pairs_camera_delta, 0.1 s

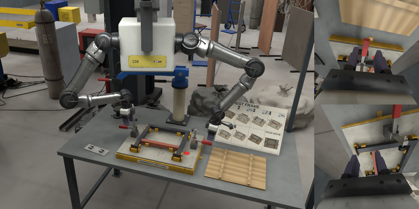R -181 105 1813, 5 89 45, 32 -44 84, 42. L 332 197 1783, -13 86 49, -32 43 -84, 41. Base. Camera 1157, 0 -89 -46

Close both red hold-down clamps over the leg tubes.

R: position x=-26 y=-25 z=+47 rotation rx=-0.2 ry=+0.8 rz=-1.6 | L: position x=+0 y=+0 z=+0 | base forward=+0 left=+0 turn_left=+0.0
